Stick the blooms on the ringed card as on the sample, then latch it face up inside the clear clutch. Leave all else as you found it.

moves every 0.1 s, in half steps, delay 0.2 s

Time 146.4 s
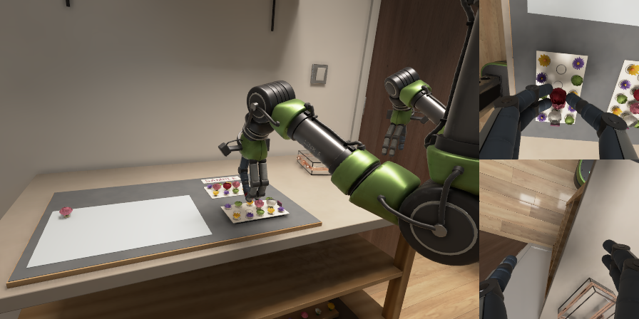C516 R639553490500600499429500429123t500429645i512570646m488570646e660535407 L509567410500600500461500592018t500518645i512483647m488483647e572541336

hold
hold
hold
hold
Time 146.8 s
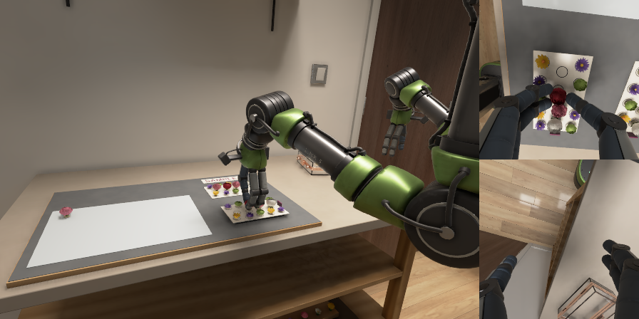C516 R639553490500600499429500429123t500429645i512570646m488570646e660535407 L509571410501600500461500592018t500518645i512483647m488483647e573541334

Lt500499500i500502500
Lt500499500i500501500m500501500
Lt500502500i500498500m500498500
Lt500503500i500497500m500497500
Lt500504500i500496500m500496500
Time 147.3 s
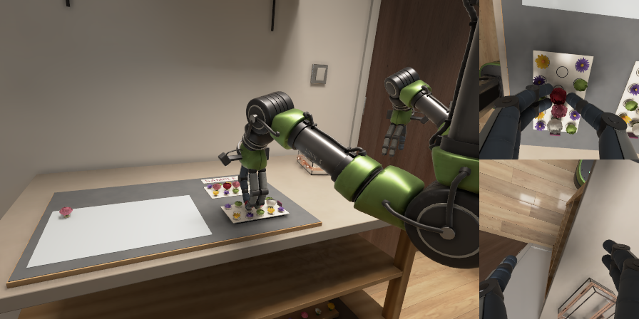C516 R639553490500600499429500429123t500429645i512570646m488570646e660535407 L509572410500600500461500592019t500519646i512483647m488483647e573541334

Lm500496500
hold
hold
L502490496
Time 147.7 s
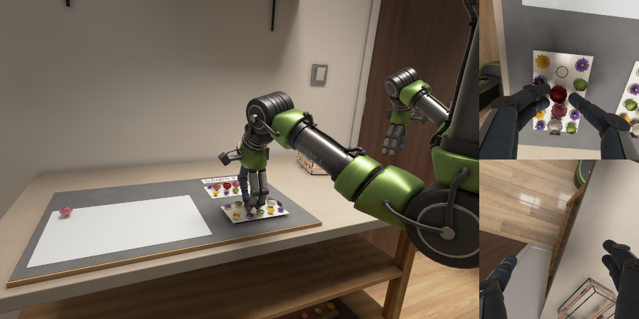C516 R639553490500600499429500429123t500429645i512570646m488570646e660535407 L509572410500600500461500592026t500522646i512479647m488479647e573541334

L503474495
L507468483
L515476463
L518492458
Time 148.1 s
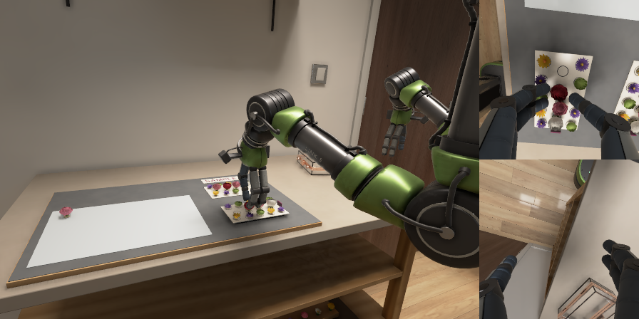C516 R639553490500600499429500429123t500429645i512570646m488570646e660535407 L509569409500600500461500592027t500523646i512479647m488478647e573541334

L513502466
L506508485
L503510495
L501510498
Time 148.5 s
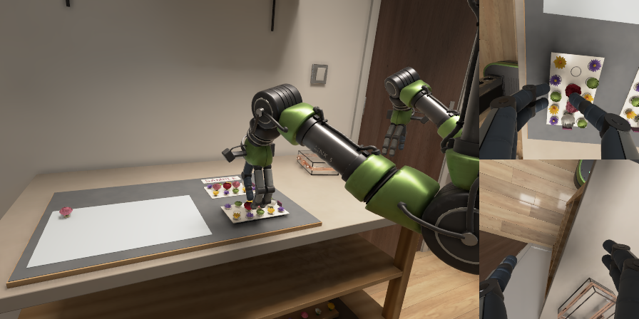C516 R639553490500600499429500429123t500429645i512570646m488570646e660535407 L511568404500600500461500592027t500523646i512479647m488478647e576541331

hold
L501494498
L501480498
L479474498500498500500
